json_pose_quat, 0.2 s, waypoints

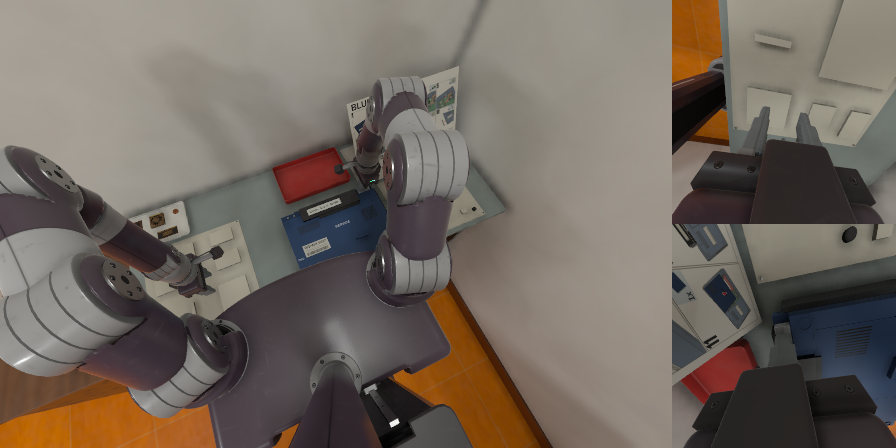R 413 -307 63, 0 0 -100, -100 0 0, 0. L 281 253 102, 0 0 -100, 100 0 0, 40. Base. Camera -9 -20 866, 37 -16 -91, -40 -92 0
{"right": {"position": [0.413, -0.307, 0.063], "rotation": [0.002, 0.707, -0.708, 0.001], "gripper": 0.000}, "left": {"position": [0.281, 0.253, 0.102], "rotation": [0.000, -0.708, -0.706, 0.001], "gripper": 0.040}, "base": [0.000, 0.000, 0.000]}

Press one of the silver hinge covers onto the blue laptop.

{"right": {"position": [0.414, -0.314, 0.070]}, "left": {"position": [0.284, 0.251, 0.102], "rotation": [-0.005, -0.707, -0.707, -0.001]}}
